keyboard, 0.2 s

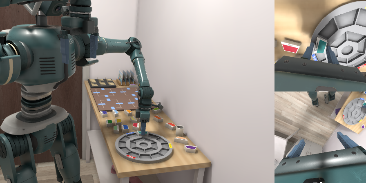R -167 180 847, 0 100 0, 55 0 84, 110. L 73 643 1291, -1 100 -1, 4 -1 -100, 42. Base. Camera 683, 2 32 95, 100 -7 0

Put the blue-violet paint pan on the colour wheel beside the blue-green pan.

L> a3 r13 w3 e1
